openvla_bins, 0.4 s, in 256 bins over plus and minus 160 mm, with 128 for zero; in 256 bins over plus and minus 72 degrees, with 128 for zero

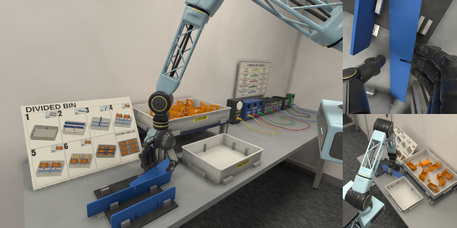R -46 219 761, -4 96 28, -84 -19 52, 59, tips 0 -42 176, 30 40 178, 0 40 178, -30 40 178. Camera 454, 4 -96 -28

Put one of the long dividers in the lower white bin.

128 129 129 128 128 128 79 128 133 128 128 122 128 128 122 128 128 123 128
